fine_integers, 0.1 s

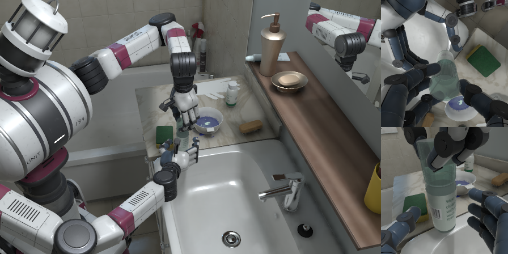R 367 337 107, -35 91 -23, 93 36 0, 68, tips 0 -44 145, 23 42 147, 0 42 147, -23 41 146. L 358 361 188, 0 0 -100, -96 30 0, 35, tips 0 27 144, 23 -14 146, 0 -26 146, -23 -6 145. Camera 893 -461 1084, -38 62 -68, 85 53 1
36658,33730,10705,-10737,-15528,-8441,6831,0,-4413,14526,2303,4225,14688,0,4187,14650,-2303,4140,14613,35791,36060,18778,-18635,25280,44,3460,0,2675,14392,2303,-1430,14625,0,-2555,14603,-2303,-591,14545

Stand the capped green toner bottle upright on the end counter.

36638,33745,10705,-10739,-15530,-8441,6882,0,-4457,14526,2303,4263,14689,0,4191,14651,-2303,4179,14615,34838,38515,18678,-20142,24099,45,1986,0,-525,12924,2303,586,13741,0,-229,13791,-2303,215,14167
